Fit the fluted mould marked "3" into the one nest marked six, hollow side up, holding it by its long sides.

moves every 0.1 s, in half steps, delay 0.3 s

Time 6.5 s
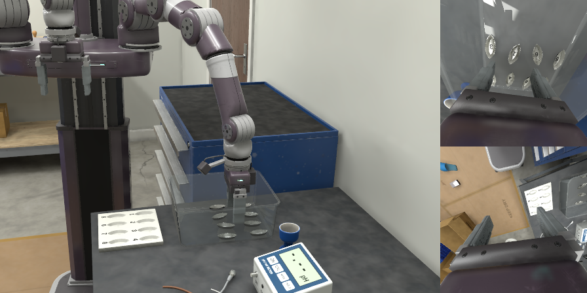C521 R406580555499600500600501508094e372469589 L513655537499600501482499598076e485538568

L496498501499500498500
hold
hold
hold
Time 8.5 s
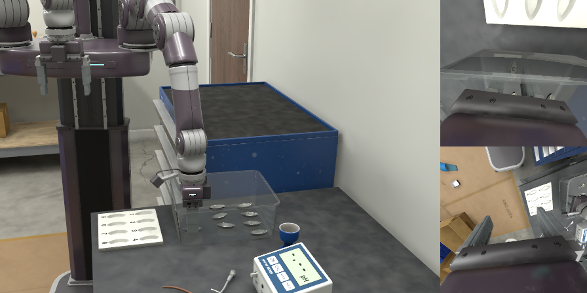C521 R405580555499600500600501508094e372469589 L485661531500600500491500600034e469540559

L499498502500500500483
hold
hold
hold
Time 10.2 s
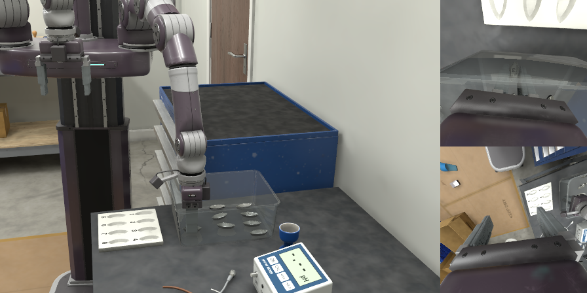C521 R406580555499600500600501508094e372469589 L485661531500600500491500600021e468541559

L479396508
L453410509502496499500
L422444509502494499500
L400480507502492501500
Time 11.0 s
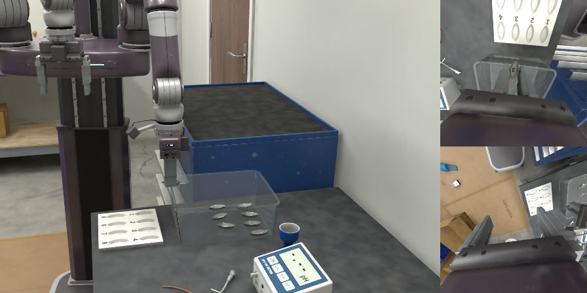C521 R405580555499600500600501508094e372469589 L469630534501600500486501599021e458509561

L412568512498492501500
L418566512
L428558512500498500500
L442548508
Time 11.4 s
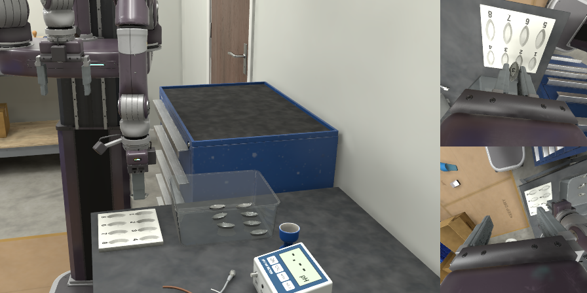C521 R406580555499600500600501508094e372469589 L449641535501600500479500598021e445516557

L464528506
hold
hold
hold
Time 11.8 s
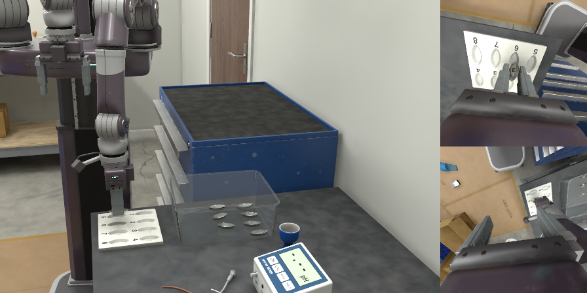C521 R405580555499600500600501508094e372469589 L437653537501600500478500597021e434527555

L496522501500498500500
L496540499500496500500
L496536499
L498520499
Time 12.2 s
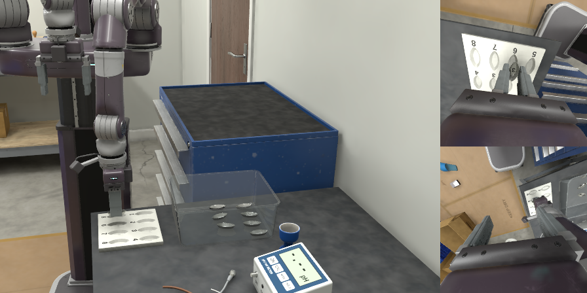C521 R406580555499600500600501508094e372469589 L436653537500600500478500597021e433528555

L496512501
L497508503
L497504503
hold
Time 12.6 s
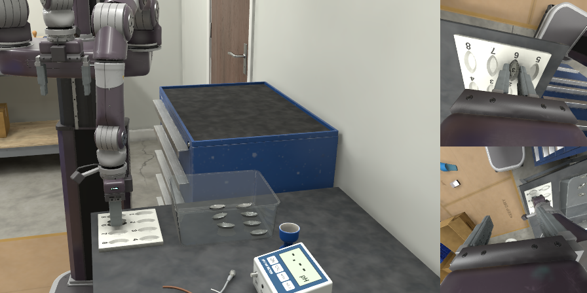C521 R405580555499600500600501508094e372469589 L436660536500600500476500597021e433535554

hold
L496502501500500500511
hold
L499500502
hold
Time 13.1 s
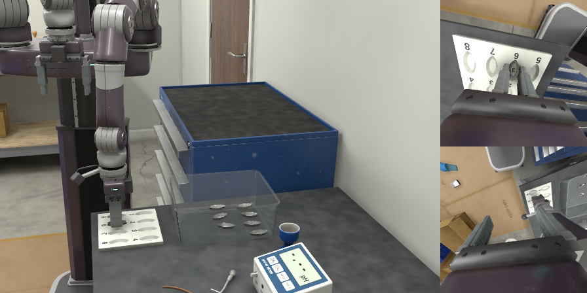C521 R405580555499600500600501508094e372469589 L436660536500600500476500597021e433536554

L496492501
L496480501
L496458501
L498434501
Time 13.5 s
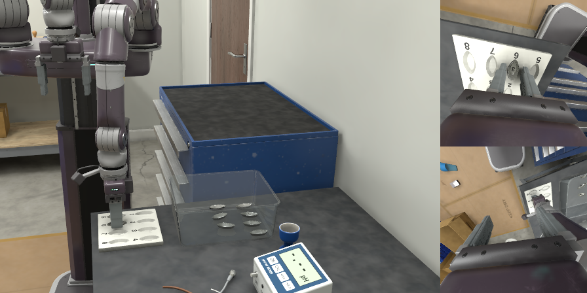C521 R405580555499600500600501508094e372469589 L436660536499600500476500597032e433536554

L498420501
L496420501
L496442501
L496472501
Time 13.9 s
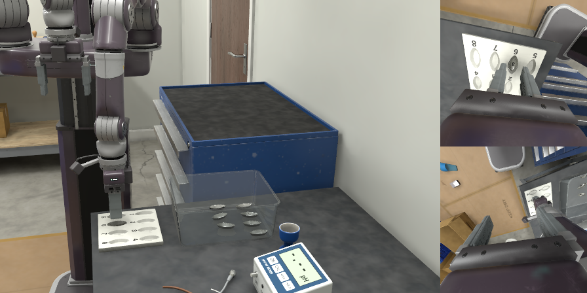C521 R405580555499600500600501508094e372469589 L436651536499600500476500597032e433527555

hold
hold
hold
hold
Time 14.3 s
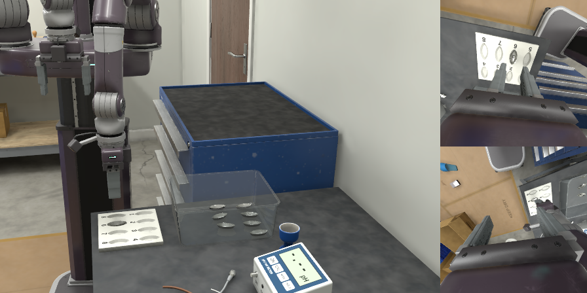C521 R405580555499600500600501508094e372469589 L436639536500600500476500597032e433515557

hold
hold
hold
hold
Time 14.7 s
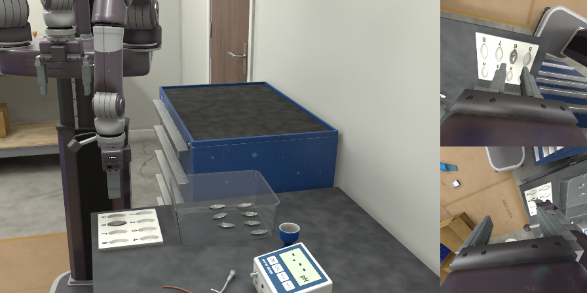C521 R406580555499600500600501508094e372469589 L436639536500600500476500597032e433515557

hold
hold
hold
hold
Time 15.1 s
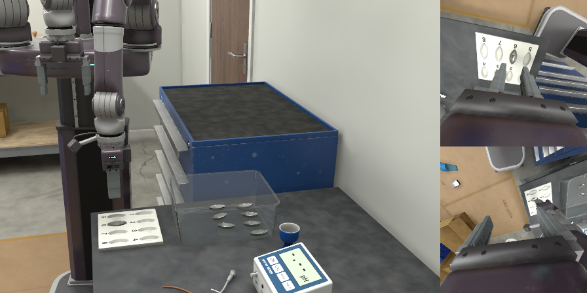C521 R405580555499600500600501508094e372469589 L436639536500600500476500597032e433515557

hold
hold
hold
hold
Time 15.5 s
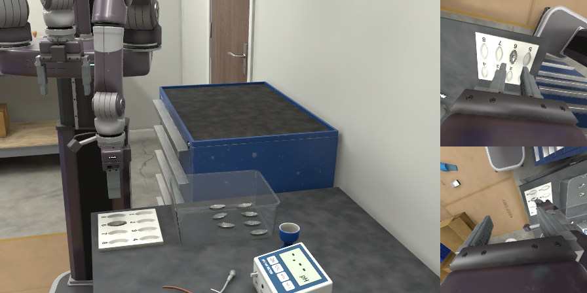C521 R406580555499600500600501508094e372469589 L436639536500600500476500597032e433515557

done
